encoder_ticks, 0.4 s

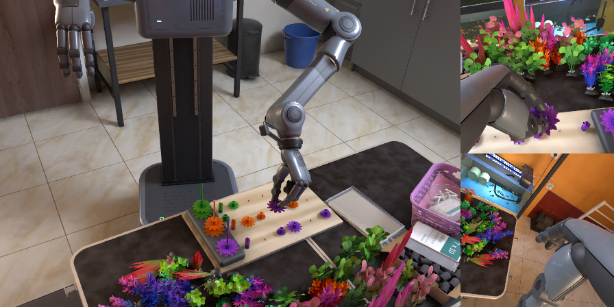R joints 68 98 -44 117 -92 74 -139, 500 -234 515, 0 0 -100, 100 0 0, 96, tips 17 -13 122, 29 106 123, 6 107 125, -18 107 121. L joints 32 61 -68 104 16 -48 122, 585 200 135, 16 -43 -89, -81 -57 13, 0, tips 17 -35 124, 24 -58 125, 6 -44 68, -13 -41 61. Torso joints 594. Camera 1417 -81 929, -79 14 -60, 15 99 3
2824,3163,1547,3374,1007,2892,468,96,17,-13,122,29,106,123,6,107,125,-18,107,121,2417,2743,1270,3233,2229,1502,3439,0,17,-35,124,24,-58,125,6,-44,68,-13,-41,61,594

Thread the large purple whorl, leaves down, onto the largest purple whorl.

2824,3163,1546,3374,1006,2891,468,96,17,-13,122,29,106,124,6,107,125,-18,107,121,2511,2618,1258,3211,2265,1375,3436,0,19,-40,122,24,-53,123,6,-44,68,-13,-41,61,594
